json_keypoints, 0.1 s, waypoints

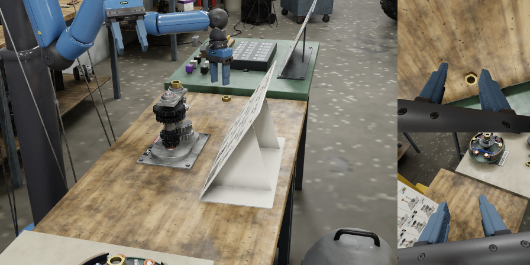R 459 -390 402, 43 -59 -68, -82 -58 0, 48. L 521 244 102, 5 -5 -100, -84 53 -7, 50. Base. Camera 948 -1503 734, -26 87 -43, 96 27 -2
{"right": {"points": [407.9, -319.1, 483.5, 486.5, -370.7, 401.7, 431.4, -409.9, 401.3]}, "left": {"points": [514.6, 249.9, 221.7, 490.8, 262.5, 99.6, 550.2, 224.9, 104.5]}, "base": [0.0, 0.0, 0.000]}

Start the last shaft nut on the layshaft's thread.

{"right": {"points": [407.3, -319.4, 483.9, 486.3, -370.5, 402.2, 431.5, -410.0, 401.8]}, "left": {"points": [524.1, 284.7, 194.7, 491.6, 289.9, 74.0, 560.8, 276.6, 75.4]}, "base": [-0.3, -0.9, 0.000]}
